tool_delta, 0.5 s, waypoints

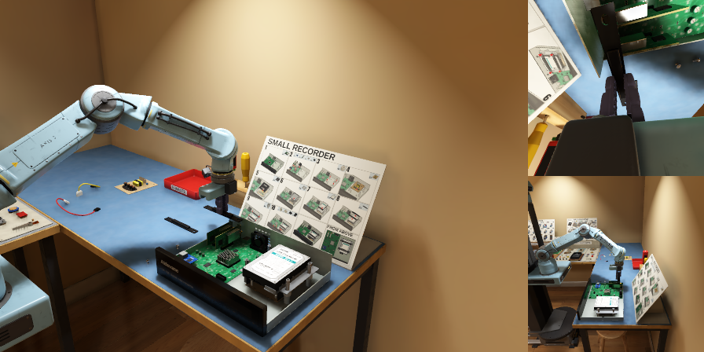R -111 552 1134, 0 100 0, -64 0 -77, 11. Base. Camera 656, 1 37 93, 100 -2 0

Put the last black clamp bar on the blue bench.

R347484533500500500489
